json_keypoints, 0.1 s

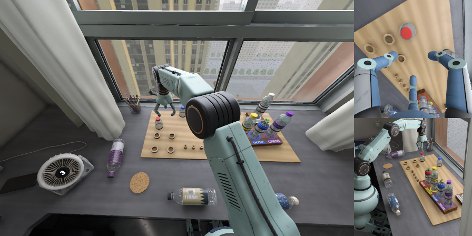R 571 292 173, 2 1 -100, 58 -81 1, 72, tips 0 -44 147, 38 22 147, -38 22 147. Base. Camera 55 212 691, 67 1 -74, 2 -100 0
{"arm": {"points": [567.9, 290.8, 293.3, 544.1, 329.0, 172.9, 597.4, 254.2, 173.7], "thumb": [0.0, -44.0, 146.5], "index": [38.0, 22.1, 146.6], "middle": [-37.8, 22.1, 146.6]}, "base": [0.0, 0.0, 0.000]}

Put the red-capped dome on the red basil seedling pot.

{"arm": {"points": [575.1, 328.8, 268.0, 551.7, 367.8, 147.7, 605.2, 292.6, 148.3], "thumb": [0.0, -44.3, 146.6], "index": [38.7, 22.5, 146.6], "middle": [-38.4, 22.5, 146.6]}}
